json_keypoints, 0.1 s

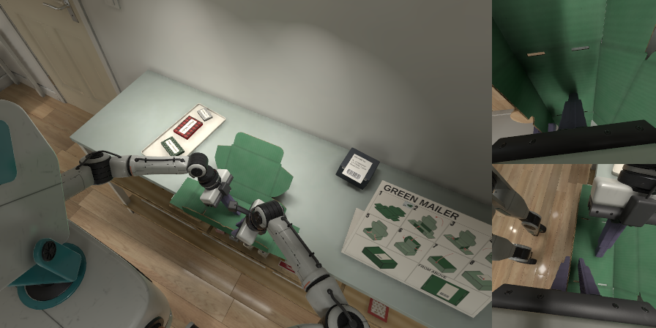R 428 -120 860, 0 38 -93, 100 8 3, 21. L 499 -71 819, 6 -50 -86, 99 11 1, 0. Base. Camera 131 -315 1776, 49 28 -83, 51 -86 2
{"right": {"points": [428.1, -165.6, 971.4, 407.4, -121.8, 859.8, 448.2, -118.6, 860.9]}, "left": {"points": [492.0, -10.6, 922.6, 509.4, -69.9, 819.2, 489.5, -72.1, 819.1]}, "base": [0.0, 0.0, 0.000]}

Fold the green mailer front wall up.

{"right": {"points": [458.2, -164.2, 963.8, 435.4, -120.3, 852.6, 475.1, -117.7, 852.7]}, "left": {"points": [490.8, -10.3, 915.8, 507.2, -68.9, 811.9, 486.8, -71.1, 812.0]}}
